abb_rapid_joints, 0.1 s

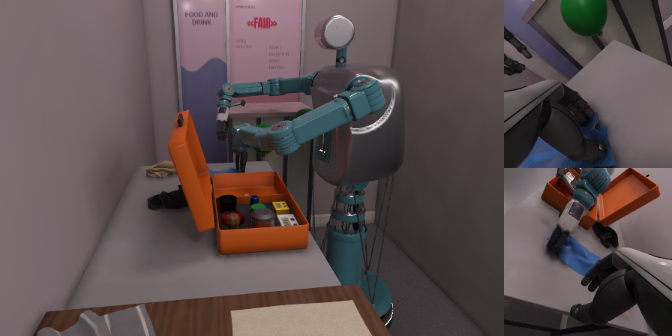R joints 79 65 -74 90 110 -64 -53, 508 -312 928, 0 0 -100, 35 94 0, 34, tips 15 22 125, 21 71 126, 4 72 125. L joints 73 5 -87 77 76 -49 -18, 448 -122 815, 0 0 -100, -7 100 0, 40, tips 14 -18 124, 21 -72 125, 4 -73 125. Torso joints 278. Base. Camera 620 1407 1340, -13 -94 -31, -99 14 0
T_ROB_R: MoveAbsJ [79.4,64.9,-73.7,89.9,110.4,-64.1,-52.7], vmax, fine, tool0;
T_ROB_R: g_MoveTo 34.3;
T_ROB_R: Set_thumb [14.9,22.1,124.8];
T_ROB_R: Set_index [20.9,71.3,125.6];
T_ROB_R: Set_middle [4.1,71.5,125.4];
T_ROB_L: MoveAbsJ [73.3,5.0,-87.4,77.1,75.9,-49.0,-18.1], vmax, fine, tool0;
T_ROB_L: g_MoveTo 40.0;
T_ROB_L: Set_thumb [14.5,-17.6,123.8];
T_ROB_L: Set_index [20.7,-72.5,125.2];
T_ROB_L: Set_middle [4.3,-72.7,125.1];
Set_torso [277.8];
Set_base [0.0,0.0,0.0];

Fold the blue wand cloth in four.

T_ROB_R: MoveAbsJ [79.4,64.9,-73.7,89.9,110.4,-64.2,-52.7], vmax, fine, tool0;
T_ROB_R: Set_thumb [14.9,21.4,124.2];
T_ROB_R: Set_index [21.2,72.1,126.1];
T_ROB_R: Set_middle [4.1,71.6,125.4];
T_ROB_L: MoveAbsJ [73.0,5.7,-87.4,77.5,75.9,-48.8,-18.4], vmax, fine, tool0;
T_ROB_L: g_MoveTo 32.9;
T_ROB_L: Set_thumb [15.5,-21.5,123.9];
T_ROB_L: Set_index [20.7,-68.5,125.2];
T_ROB_L: Set_middle [4.3,-67.7,125.1];
Set_base [0.0,0.3,0.0];
